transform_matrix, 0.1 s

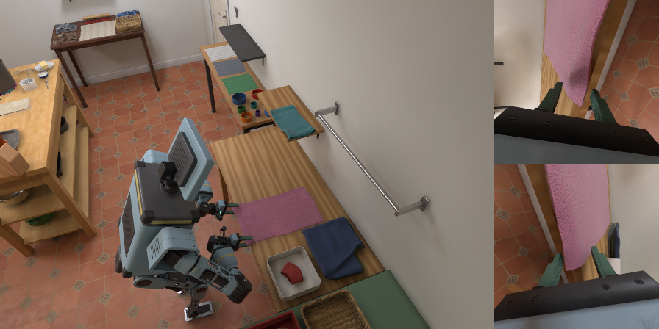R 425 -118 760, 90 0 -44, 44 0 90, 53. L 424 118 761, 90 1 -43, -43 0 -90, 53. Base. Camera 190 -980 2349, 20 65 -73, 94 -33 -4
right matrix: -0.002 0.436 0.900 0.425 1.000 -0.001 0.002 -0.118 0.002 0.900 -0.436 0.760; gripper: 0.053
left matrix: 0.005 -0.433 0.901 0.424 -1.000 0.004 0.008 0.118 -0.007 -0.901 -0.433 0.761; gripper: 0.053
base: 0.000 0.000 0.000

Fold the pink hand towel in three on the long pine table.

right matrix: -0.002 0.423 0.906 0.425 1.000 -0.003 0.003 -0.118 0.004 0.906 -0.423 0.762; gripper: 0.048
left matrix: 0.005 -0.420 0.907 0.423 -1.000 0.008 0.009 0.118 -0.011 -0.907 -0.420 0.764; gripper: 0.048
